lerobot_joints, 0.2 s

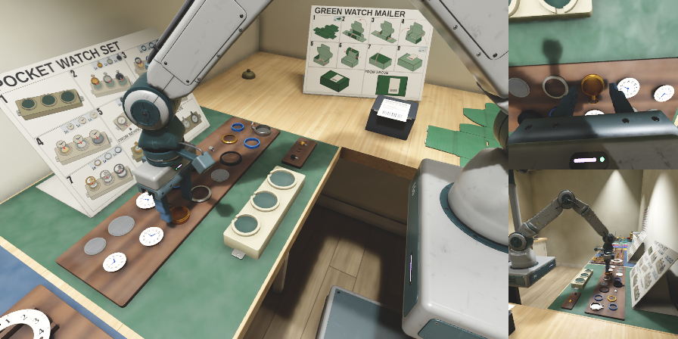R joints -14 46 5 92 -6 42 24, 596 166 47, 0 0 -100, 5 100 0, 54. Torso joints 576. Base. Camera 300 467 468, 31 -71 -64, -91 -41 2
{"j1.pos": -13.5, "j2.pos": 45.7, "j3.pos": 5.4, "j4.pos": 92.5, "j5.pos": -6.0, "j6.pos": 42.0, "j7.pos": 24.4, "grip.pos": 49, "t1.pos": 575.9, "forward.pos": 0.0, "left.pos": 0.0, "turn_left.pos": 0.0}

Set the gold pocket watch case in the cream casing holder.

{"j1.pos": -13.6, "j2.pos": 47.3, "j3.pos": 5.1, "j4.pos": 92.7, "j5.pos": -6.2, "j6.pos": 40.0, "j7.pos": 24.4, "grip.pos": 49, "t1.pos": 576.0, "forward.pos": -0.1, "left.pos": 0.0, "turn_left.pos": 0.0}
